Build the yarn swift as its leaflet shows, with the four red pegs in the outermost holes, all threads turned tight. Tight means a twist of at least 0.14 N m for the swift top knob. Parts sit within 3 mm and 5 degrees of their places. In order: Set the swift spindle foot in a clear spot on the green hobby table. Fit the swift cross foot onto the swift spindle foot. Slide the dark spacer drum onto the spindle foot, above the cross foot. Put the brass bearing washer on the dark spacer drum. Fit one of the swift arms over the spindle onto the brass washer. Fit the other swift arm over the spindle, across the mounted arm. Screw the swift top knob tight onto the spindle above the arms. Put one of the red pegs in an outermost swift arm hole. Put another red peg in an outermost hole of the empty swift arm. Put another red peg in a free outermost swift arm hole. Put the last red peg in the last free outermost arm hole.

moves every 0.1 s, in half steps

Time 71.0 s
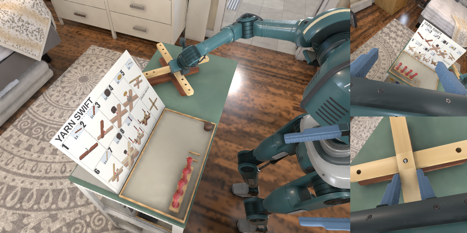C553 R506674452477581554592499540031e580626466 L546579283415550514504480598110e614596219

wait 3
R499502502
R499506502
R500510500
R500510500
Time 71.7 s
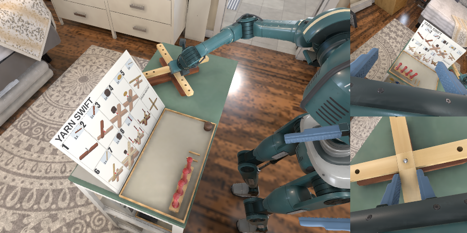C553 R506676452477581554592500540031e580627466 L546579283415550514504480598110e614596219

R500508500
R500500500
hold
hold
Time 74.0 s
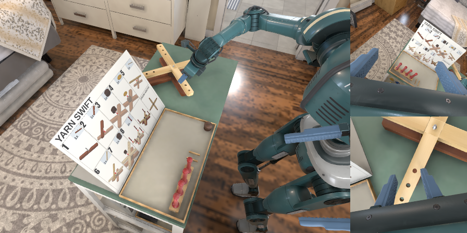C553 R514668430461590521546499589045e587622473 L546579283415550514504480598110e614596219

R525498439495446487500
R527500440495446487500
R527502440496446485503
R527502440498444484500
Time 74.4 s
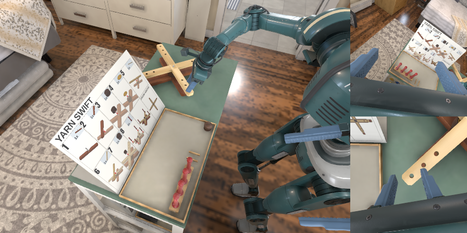C553 R520668417466594503507499600047e587622473 L546579283415550514504480598110e614596219

R528504443500446485500
R527504444500446485500e478496486
R529506445502446486500e473496481
R529508445504446486500
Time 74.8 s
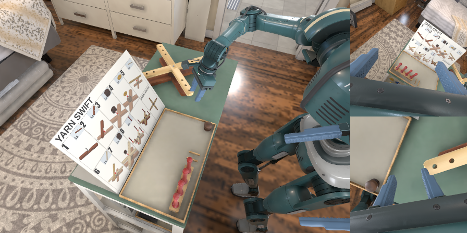C553 R526669405478597493467499594048e582621470 L546579283415550514504480598110e614596219

R529510445506444487500
R528510447506446487500
R529510445508446486500
R528512447509446489500
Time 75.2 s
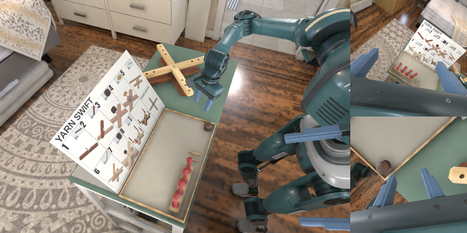C553 R532672393491599491432500573048e575623463 L546579283415550514504480598110e614596219

R528514449510446492500
R528514453510448492500
R523512458510454493500
R517508468509466495500
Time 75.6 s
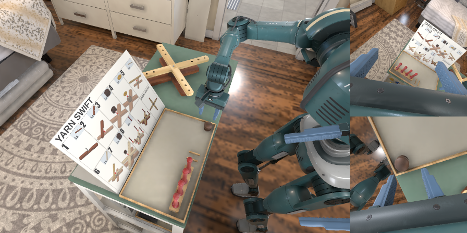C553 R538674383499600497409500542048e568624454 L546579283415550514504480598110e614596219

R510506478505478498500
R505502489503488499500
hold
hold
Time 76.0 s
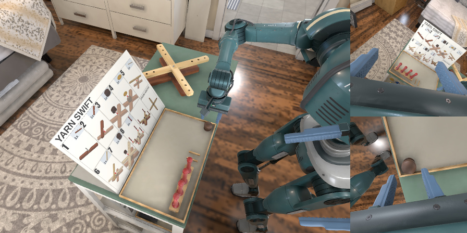C553 R539675380500600501405500532048e565624450 L546579283415550514504480598110e614596219

R500502500
R500512500
R500526500
R498544499498502499500
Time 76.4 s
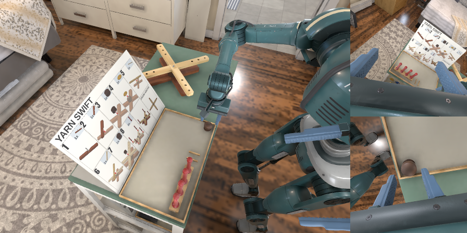C553 R539679380500600500405500532048e566625450 L546579283415550514504480598110e614596219

R498554499
R500546500
R500530500499500502460
R500516500500500500460
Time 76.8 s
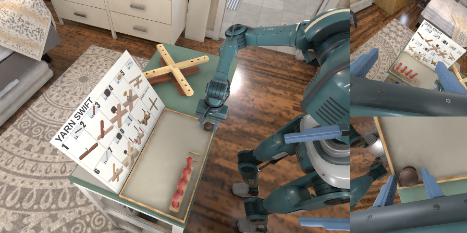C553 R539688380500600499406500533043e567629450 L546579283415550514504480598110e614596219

R500506500500500500460
R500500500500500500462
hold
hold
R500496500
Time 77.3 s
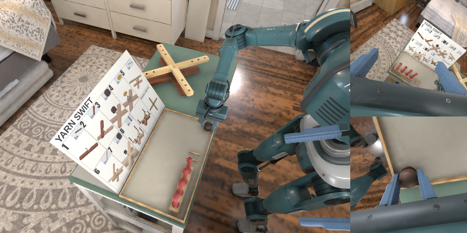C553 R539688380500600500406500533033e567629450 L546579283415550514504480598110e614596219

R500486500
R499474502
R492456514500498500500
R486444531500496500500
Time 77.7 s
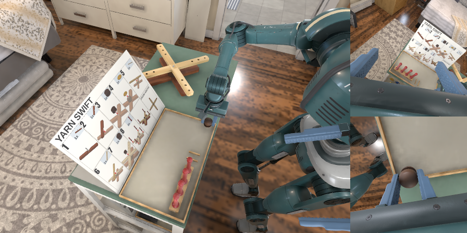C553 R538681382500600500405500532033e567627451 L546579283415550514504480598110e614596219

R473442560500492500500
R461450586500488500500
R453460604500486500500
R449466613500484500500
